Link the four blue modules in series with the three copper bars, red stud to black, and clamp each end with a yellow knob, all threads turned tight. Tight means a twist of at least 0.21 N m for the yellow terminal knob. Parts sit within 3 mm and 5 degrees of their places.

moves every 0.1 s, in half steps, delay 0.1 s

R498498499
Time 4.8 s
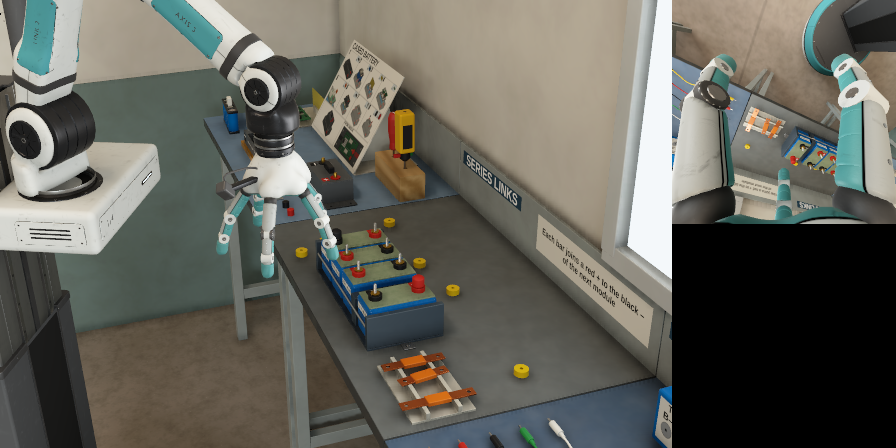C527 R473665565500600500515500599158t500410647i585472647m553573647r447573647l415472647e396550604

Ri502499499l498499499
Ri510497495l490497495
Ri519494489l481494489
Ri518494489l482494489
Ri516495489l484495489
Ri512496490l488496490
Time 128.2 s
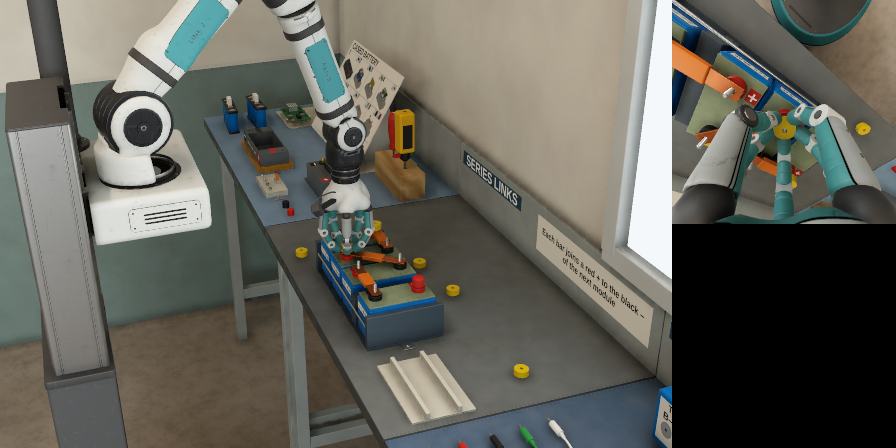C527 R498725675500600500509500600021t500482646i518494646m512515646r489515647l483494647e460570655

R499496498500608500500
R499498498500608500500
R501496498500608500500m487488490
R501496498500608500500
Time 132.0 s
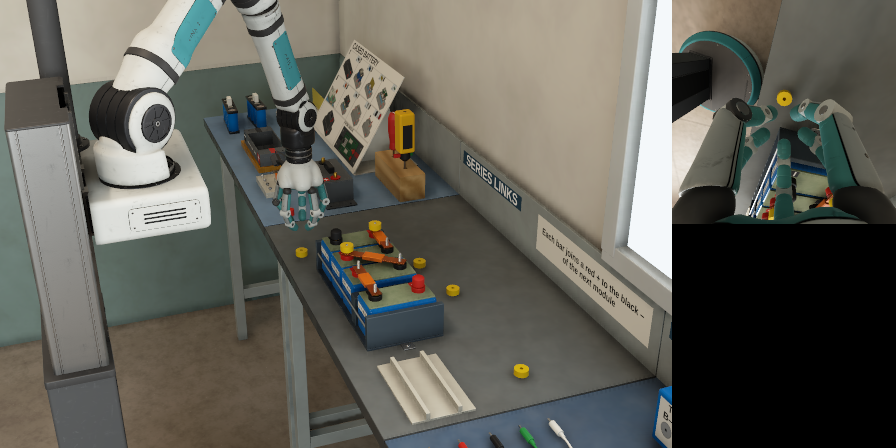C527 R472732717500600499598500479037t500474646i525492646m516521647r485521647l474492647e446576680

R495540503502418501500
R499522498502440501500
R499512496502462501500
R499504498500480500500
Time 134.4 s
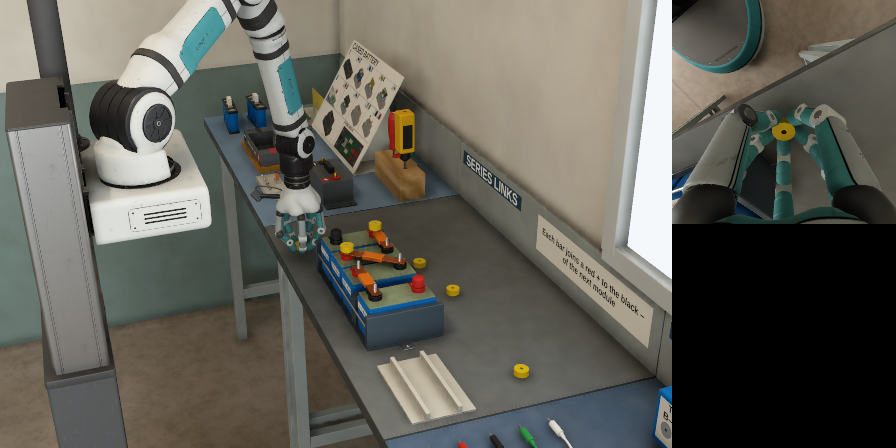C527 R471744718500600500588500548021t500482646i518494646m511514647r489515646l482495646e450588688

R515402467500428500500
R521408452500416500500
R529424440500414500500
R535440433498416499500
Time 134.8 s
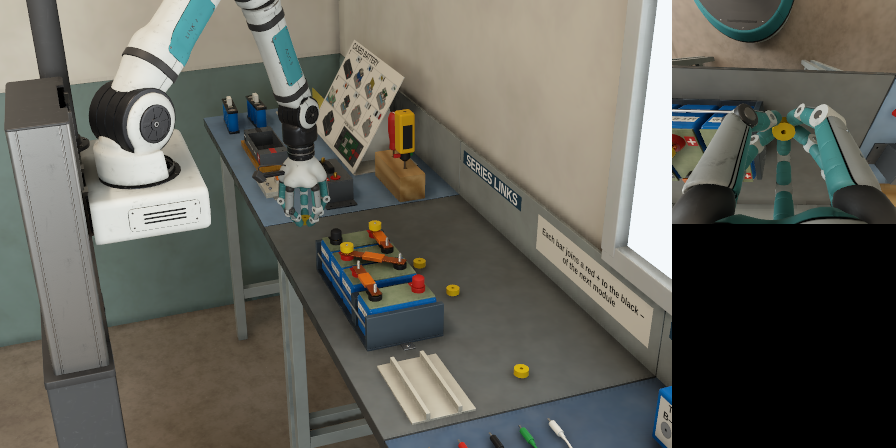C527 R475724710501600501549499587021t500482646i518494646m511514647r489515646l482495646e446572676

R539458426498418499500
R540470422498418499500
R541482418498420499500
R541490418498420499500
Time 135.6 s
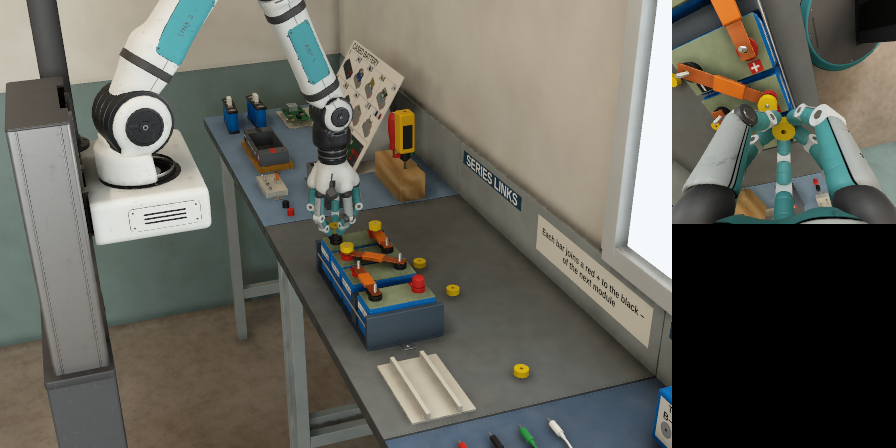C527 R493715677500600501437499578020t500481646i518494646m511514647r489515646l482494646e451563653

R540506422498420499500
R537508427499420498500
R528510443501426498500
R519510462500438500500
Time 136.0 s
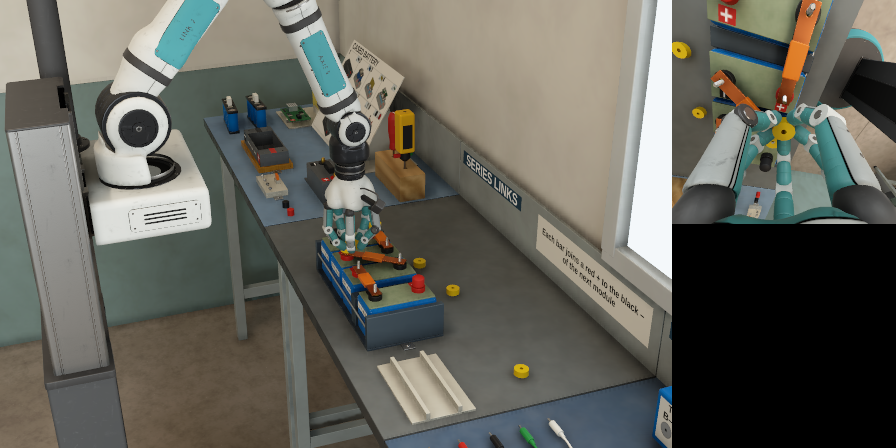C527 R501717661500600501404500529020t500481646i518494646m511514647r489515646l482494646e456564645

R510508480498456499500
R503506490499474498500
hold
R497500497500498500500
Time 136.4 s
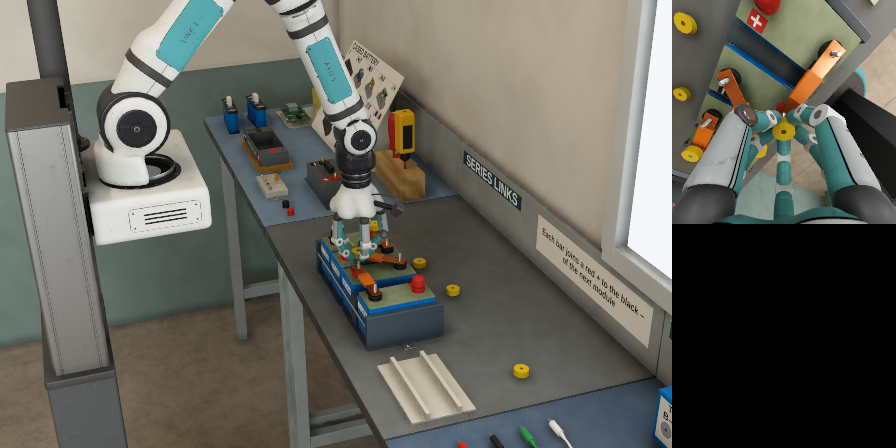C527 R503719657500600500400500501020t500481646i518494646m511514647r489515646l482494646e459565643

hold
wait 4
R501500498
R500504500m488486489r511488491l518503490
R500508500
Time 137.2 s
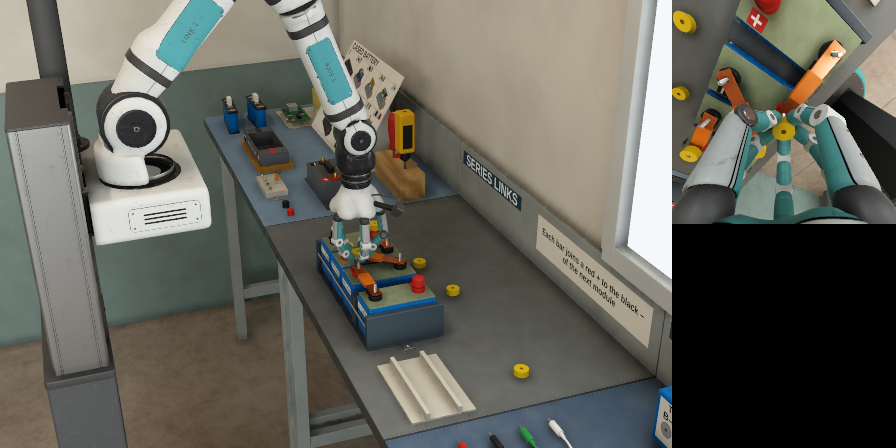C527 R504720657500600500400500501020t500481646i518494646m511514647r489515646l482494646e460566643

R500508500
R499508498
R499508498
R499510498
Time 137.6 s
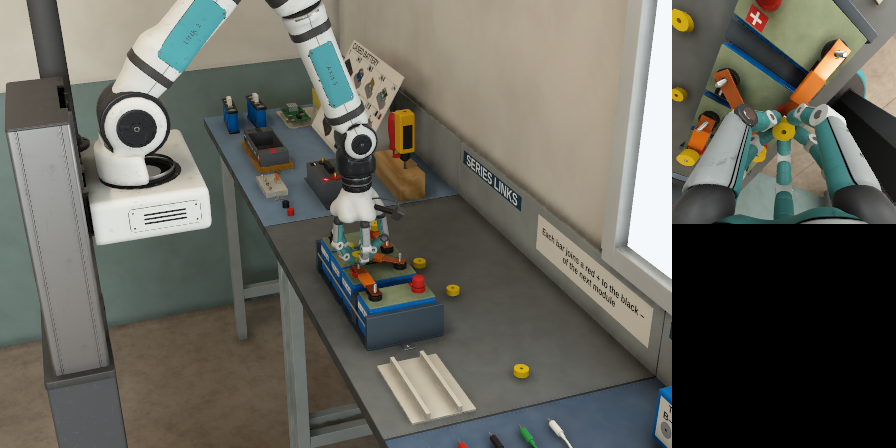C527 R504721658500600500400500501020t500481646i518494646m511514646r489515646l482494646e461567644

R501510498
R499508498
R499508498
R499506498
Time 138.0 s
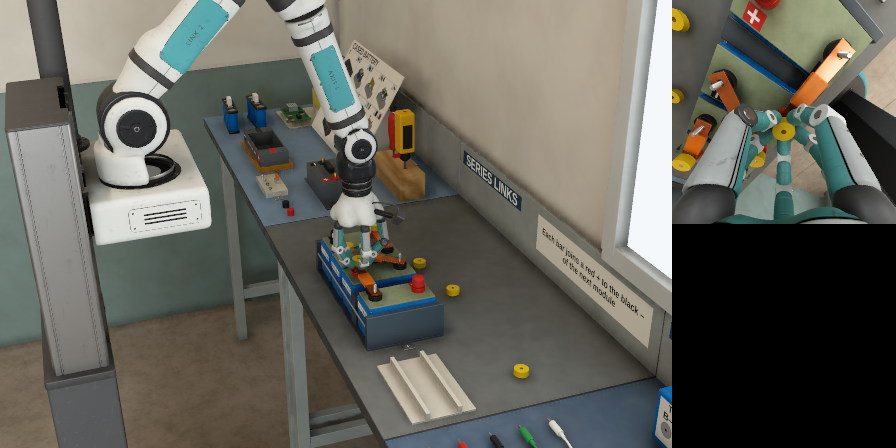C527 R504724657500600500400500501020t500481646i518494646m511514646r489515646l482494646e463568644

hold
hold
R500500500500542500500
R500500500500588500500
R501500498500606500500
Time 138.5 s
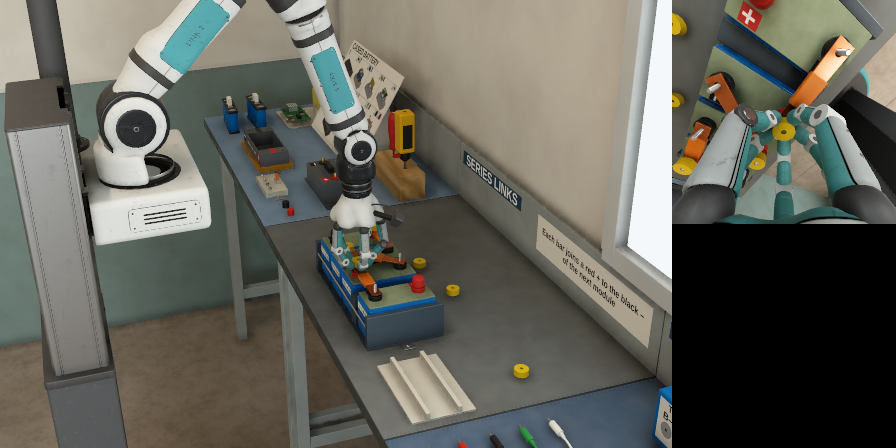C527 R504724657500600500401500513020t500481646i518494646m511514646r489515646l482494646e463569644

R501500498500608500500
R499500498500608500500
R499500498500608500500
R499500498500610500500
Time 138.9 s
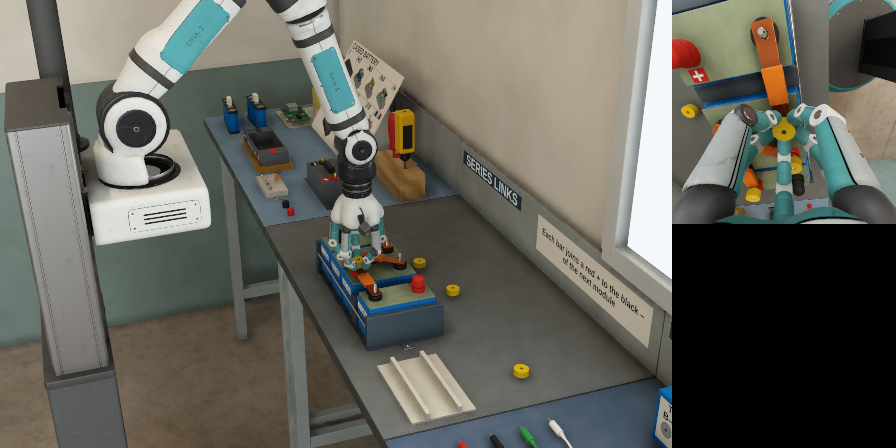C527 R504724657500600500439500579020t500482646i518494646m511514646r489515646l482494646e463569644

R499500498501610498500
R499500498501608498500
R499500498502608501500
R499500498502608501500
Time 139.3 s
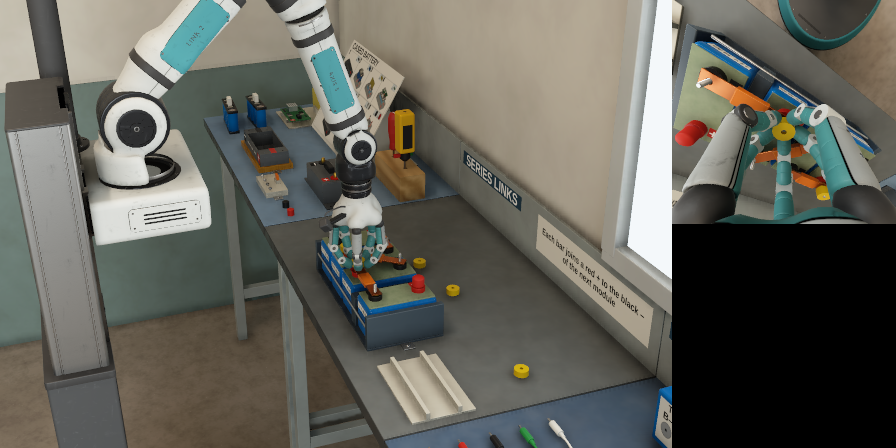C527 R504724657501600500514500599020t500481646i518494646m511514646r489515646l482494646e463569645

R499500498500608500500
R498500499500608500500
R498500499500608500500
R499500498500608500500i484506491m489486491
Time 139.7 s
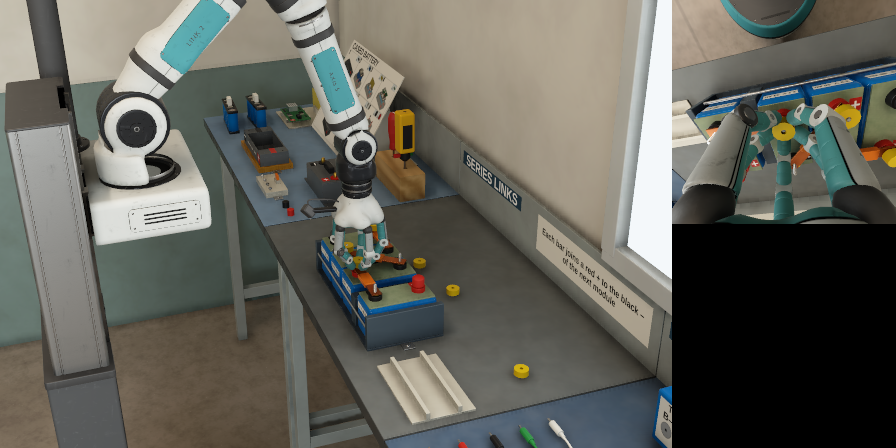C527 R504724657500600500581500559020t500481646i518494646m511514646r489515646l482494646e463569645

R499500498502608501500
R498500499502608501500
R498500499500610500500
R498500499500608500500
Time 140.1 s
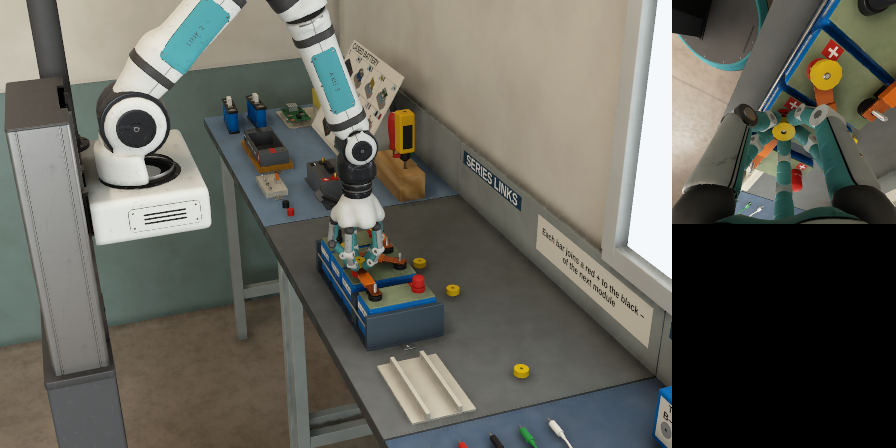C527 R504724657500600500599500484020t500482646i518494646m511514646r489515646l482494646e463569644

R498500499501608498500
R498500499500608500500
R498500499500608500500
R498500499500608500500
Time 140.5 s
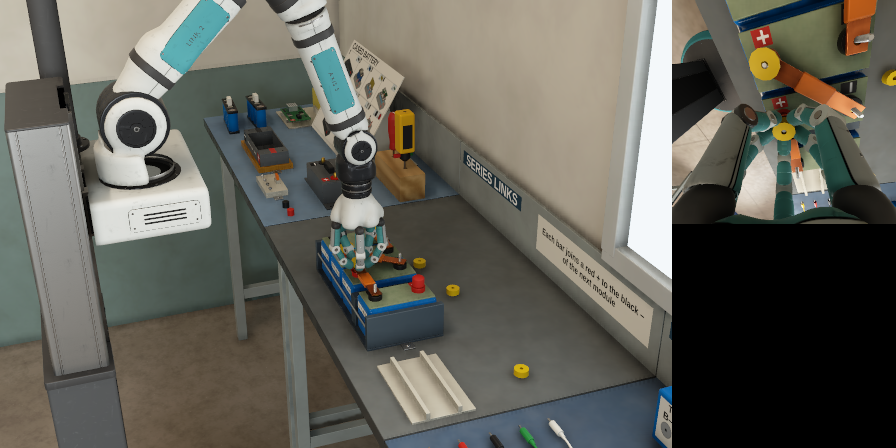C527 R504725657500600500558500418021t500482646i518494646m511514647r489515646l482494646e463569644

R498500499500608500500
R498500499500608500500i484506490m488486490r510487491l518502490
R498500499501608498500
R498500499501608498500t500511494i485505491m489487491r509488492l517502491
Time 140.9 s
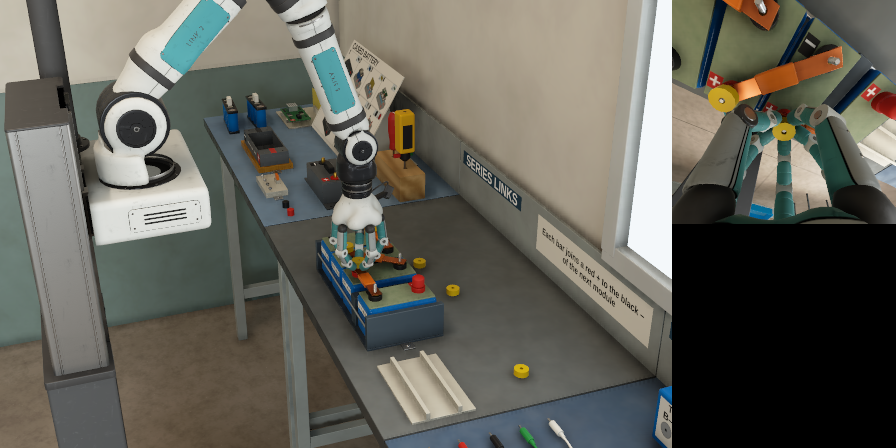C527 R504725657500600500482500402021t500482646i518494646m511514647r489515646l482494646e463569645

R498500499500594500500t500505498i493502497m495494497r504495497l508501497
R500500500500572500500t500499500i500499500m501500500r501500500l500501500
R500500500500528500500r500501500l499500500
R499500498500478500500t500499500i501500500m500500499
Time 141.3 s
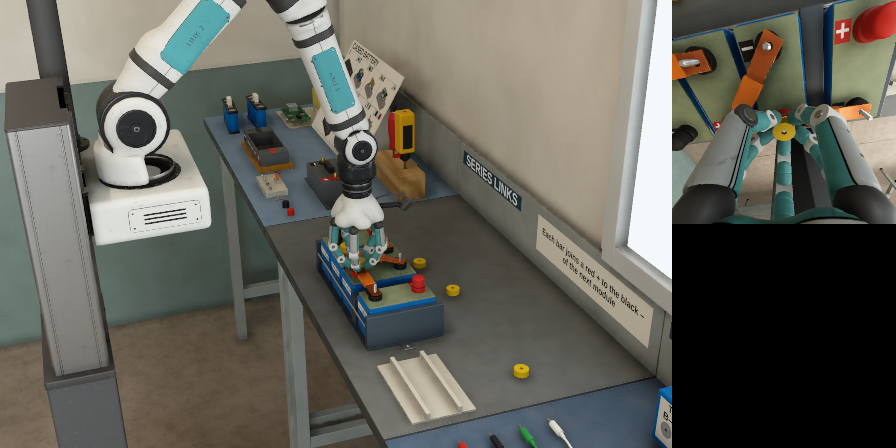C527 R504725657500600500424500435022t500481646i519494646m512515647r489516646l482495647e463569645

R499500498500436500500t500499500m500500499r499500500l499499500
R499500498502408501500t500498500i502499500m501501500r499501500l498499500
R499498498502396501500t500496500i504498500m503503500r498503500l496498500
R499498498501394498500t500496500i503499500r499504499l497499500
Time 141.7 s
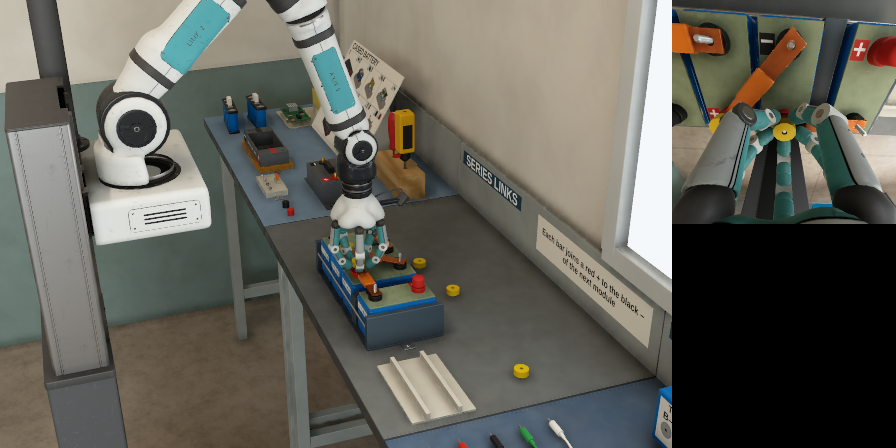C527 R504725658500600500455500411026t500479646i521494646m512517647r487517647l480494647e464569645

R498498499501394498500t500498500i501500500r499502500
R498498499500392500500t500499500m501502500
R499498498500392500500l499499500
R499498498500394500500i501500500m500501500
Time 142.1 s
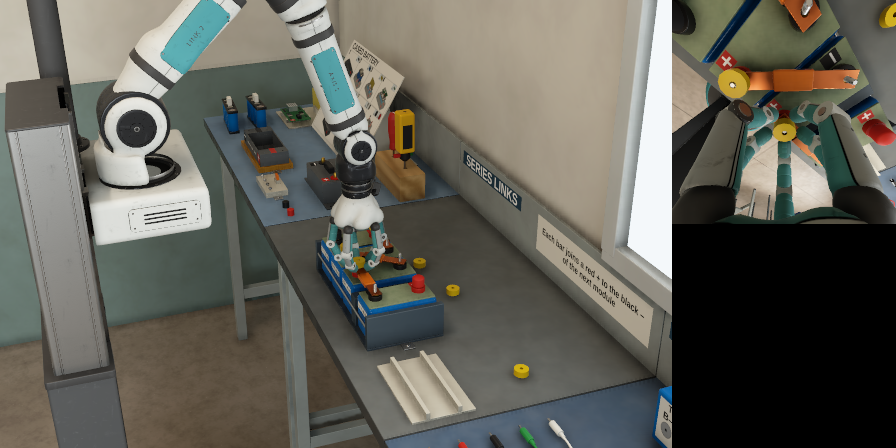C527 R504725658500600500532500405032t500476646i523493646m515519647r486520646l477493647e463569645

R499498498500394500500r499500500
R501498498500392500500
R501498498500392500500t500499500
R499498498500394500500
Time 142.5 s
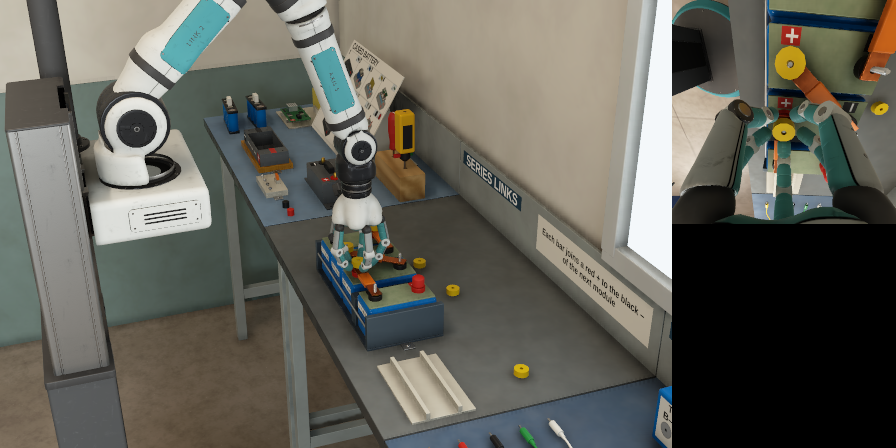C527 R504725658500600500590500456033t500476646i524493646m515520647r485520647l477492647e463569645

R499498498500394500500
R499498498500394500500
R499498498500392500500
R499498498500392500500
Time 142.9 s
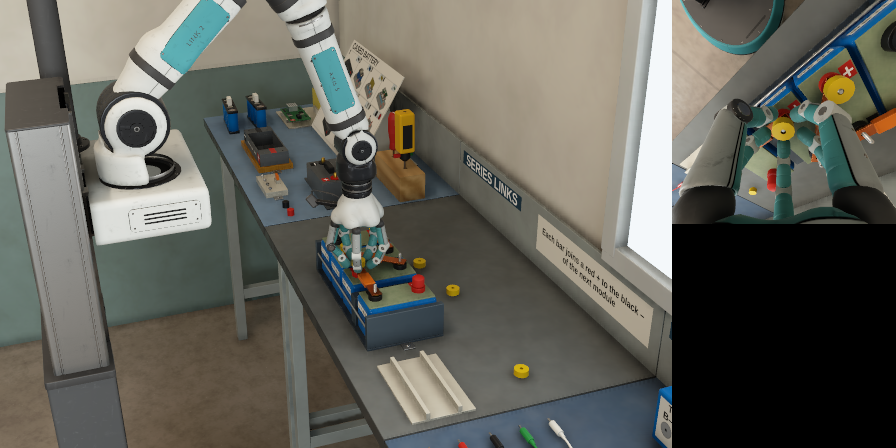C527 R504724658500600500594500533034t500475646i524493646m515520647r485520647l476492647e463569644

R499498498500394500500
R499498498500394500500
R499498498500392500500
R499498498500392500500
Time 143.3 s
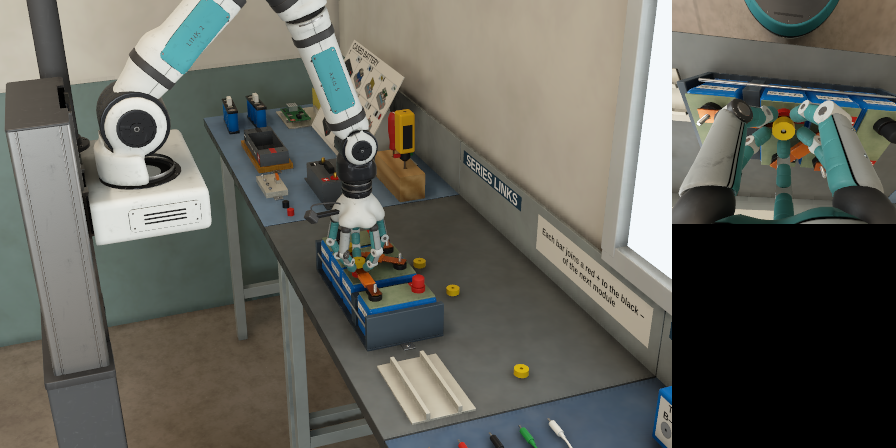C527 R504724658500600500542500591034t500475646i524493646m515520647r485520647l476492647e463569644

R499500498500394500500
R499500498500394500500
R498498499500392500500
R498498499501392498500
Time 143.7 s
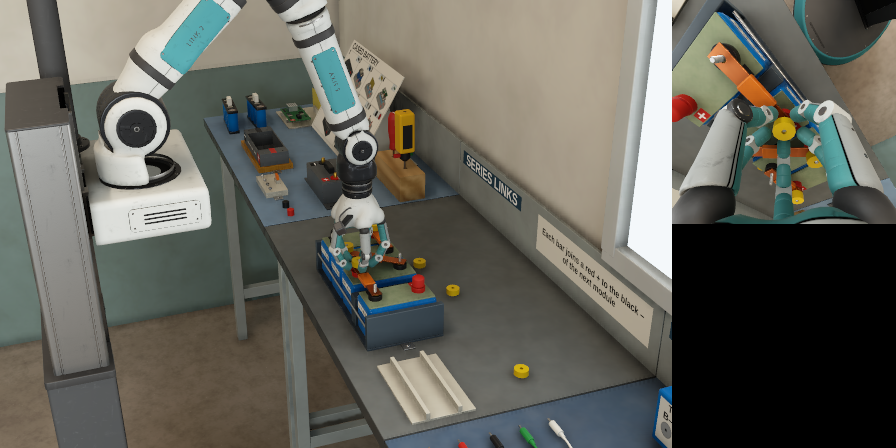C527 R504725657500600500464500593034t500475646i524493646m515520647r485520647l476492647e463569644

R499498498501394498500
R499498498500394500500t500503500i497500500m497497500r502497500l503501500
R499498498500394500500t500505500i496501500m497496500r503496500l505502500
R499498498500414500500m497496500r503496500
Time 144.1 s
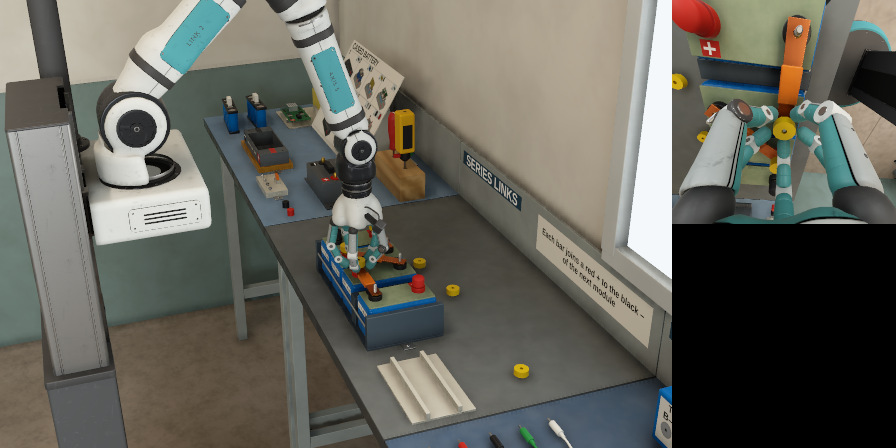C527 R504724658500600500408500540033t500475646i524493646m515520647r485520647l477492647e463569644

R499498498500454500500t500505500i496501500m497495500r503496500l505502500
Rt500505501i496501501m496495500r503496500l505502500
Rt500505500i500499500m499499499r504496499l501500499
Rt500503498i494501497m495494496r504495497l507502496
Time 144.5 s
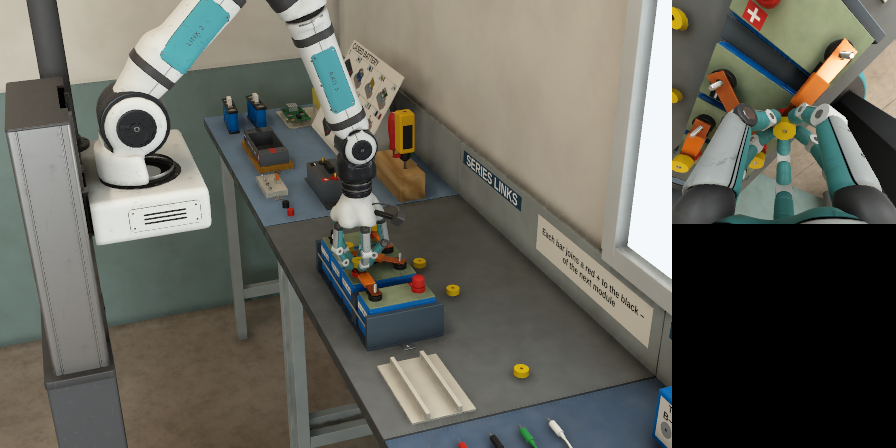C527 R504724658500600500400500501023t500480647i520494647m512516648r488516647l481494648e463569644

R499500498500520500500t500508494i487504492m491488491r508489492l513505492
R499500498500562500500m491487491r508489492l514505492
R499498498500594500500m491488492l513504493
R499498498500606500500t500509496l514504493
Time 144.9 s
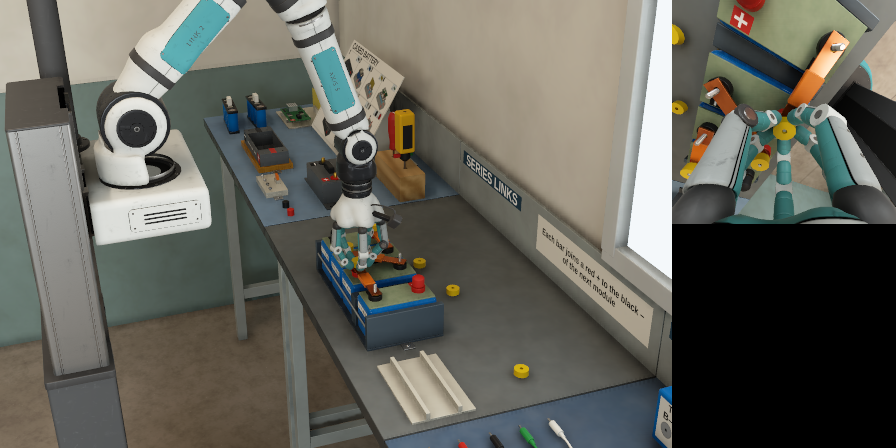C527 R504724658500600500402500521021t500481646i519494646m512515647r489514646l482494646e463569645

R499498498500608500500t500511494i485505492m489487491r509488491l516505491
R499496498500608500500t500512493i484505490m488485489r510486490l518505490
R499496498500606500500
R499496498500606500500
